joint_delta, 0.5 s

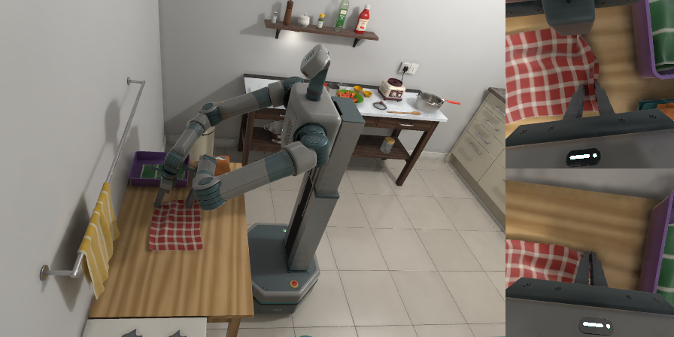R joints 67 2 -90 68 55 -67 -110, 701 105 24, 30 14 -94, 5 -99 -13, 5. L joints 76 24 -112 110 49 -75 102, 556 89 16, 31 6 -95, 6 -100 -4, 26. Torso joints 786. Base. Camera 486 1224 1238, -14 -75 -65, -99 7 13

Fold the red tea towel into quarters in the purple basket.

R500499500498500500499502 L499500497497502501493494 B500500500
